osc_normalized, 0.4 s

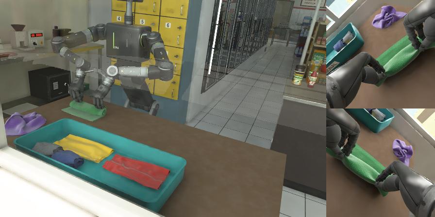R 465 -15 857, -10 8 -99, 99 14 -9, 0, tips 16 36 126, 22 50 125, 6 52 127, -12 47 122, -28 49 109. L 469 131 857, -12 -9 -99, -98 14 10, 0, tips 15 -36 125, 21 -52 126, 5 -51 125, -13 -47 122, -28 -49 110. Base. Camera 1587 1092 1463, -83 -40 -38, -46 88 9

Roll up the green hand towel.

[0.143, 0.003, 0.023, 0.001, 0.345, -0.001, 1.00, 0.000, 0.000, 0.000, 0.000, 0.000, 0.000, 0.000, 0.000, 0.000, 0.000, 0.000, 0.000, 0.000, 0.000, 0.000, 0.142, -0.001, 0.021, -0.002, 0.341, -0.001, 1.00, 0.000, 0.000, 0.000, 0.000, 0.000, 0.000, 0.000, 0.000, 0.000, 0.000, 0.000, 0.000, 0.000, 0.000, 0.000, 0.000, 0.000, 0.000]
